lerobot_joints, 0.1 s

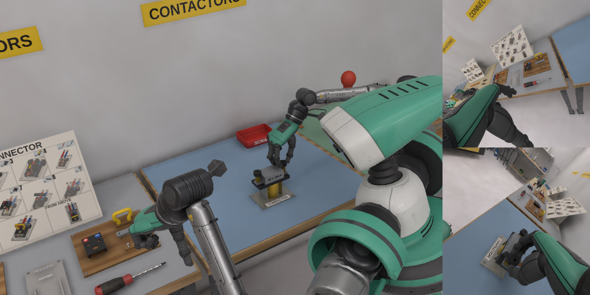R joints 147 72 -117 118 -60 60 154, 478 -184 118, 1 -1 -100, 40 91 0, 19, tips 16 30 124, 24 64 125, 6 63 124, -10 40 63, -21 39 57. L joints -54 85 125 108 97 -105 15, 390 444 301, 0 0 -100, -100 0 0, 96, tips 15 12 123, 23 -106 124, 6 -106 125, -10 -40 66, -21 -39 60. Torso joints 120. Base. Camera -111 856 896, 54 -67 -51, -81 -58 -9
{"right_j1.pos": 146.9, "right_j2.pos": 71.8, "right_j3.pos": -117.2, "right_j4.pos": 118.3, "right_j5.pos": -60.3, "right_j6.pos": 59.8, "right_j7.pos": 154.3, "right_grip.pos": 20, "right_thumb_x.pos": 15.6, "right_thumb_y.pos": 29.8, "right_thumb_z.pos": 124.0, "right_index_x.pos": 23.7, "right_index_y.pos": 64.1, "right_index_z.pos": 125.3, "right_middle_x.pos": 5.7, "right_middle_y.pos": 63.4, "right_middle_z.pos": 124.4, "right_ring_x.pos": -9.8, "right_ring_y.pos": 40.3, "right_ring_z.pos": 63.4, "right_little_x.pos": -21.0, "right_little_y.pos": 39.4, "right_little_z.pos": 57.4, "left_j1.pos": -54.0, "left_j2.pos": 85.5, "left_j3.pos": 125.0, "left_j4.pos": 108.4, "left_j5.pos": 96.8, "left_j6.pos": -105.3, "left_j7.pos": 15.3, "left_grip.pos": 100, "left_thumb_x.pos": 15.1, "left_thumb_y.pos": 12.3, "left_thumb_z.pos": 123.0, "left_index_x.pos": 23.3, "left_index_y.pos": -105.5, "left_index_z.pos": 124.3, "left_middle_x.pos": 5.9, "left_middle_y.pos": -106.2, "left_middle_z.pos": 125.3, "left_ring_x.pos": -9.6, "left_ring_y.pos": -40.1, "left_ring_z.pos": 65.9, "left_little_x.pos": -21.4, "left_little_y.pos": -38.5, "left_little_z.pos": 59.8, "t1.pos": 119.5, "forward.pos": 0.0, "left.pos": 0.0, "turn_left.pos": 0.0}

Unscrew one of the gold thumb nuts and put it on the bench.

{"right_j1.pos": 136.9, "right_j2.pos": 64.5, "right_j3.pos": -109.7, "right_j4.pos": 106.2, "right_j5.pos": -45.5, "right_j6.pos": 72.5, "right_j7.pos": 121.4, "right_grip.pos": 3, "right_thumb_x.pos": 16.8, "right_thumb_y.pos": 46.5, "right_thumb_z.pos": 118.3, "right_index_x.pos": 22.7, "right_index_y.pos": 54.1, "right_index_z.pos": 122.3, "right_middle_x.pos": 5.7, "right_middle_y.pos": 55.4, "right_middle_z.pos": 122.4, "right_ring_x.pos": -9.8, "right_ring_y.pos": 40.3, "right_ring_z.pos": 60.4, "right_little_x.pos": -20.1, "right_little_y.pos": 39.4, "right_little_z.pos": 55.6, "left_j1.pos": -54.0, "left_j2.pos": 85.5, "left_j3.pos": 125.0, "left_j4.pos": 108.4, "left_j5.pos": 96.8, "left_j6.pos": -105.3, "left_j7.pos": 15.2, "left_grip.pos": 100, "left_thumb_x.pos": 15.1, "left_thumb_y.pos": 12.0, "left_thumb_z.pos": 123.1, "left_index_x.pos": 23.1, "left_index_y.pos": -105.7, "left_index_z.pos": 124.2, "left_middle_x.pos": 6.0, "left_middle_y.pos": -106.2, "left_middle_z.pos": 125.3, "left_ring_x.pos": -9.5, "left_ring_y.pos": -40.3, "left_ring_z.pos": 66.5, "left_little_x.pos": -20.6, "left_little_y.pos": -38.8, "left_little_z.pos": 59.5, "t1.pos": 119.5, "forward.pos": 0.0, "left.pos": 0.1, "turn_left.pos": 0.0}
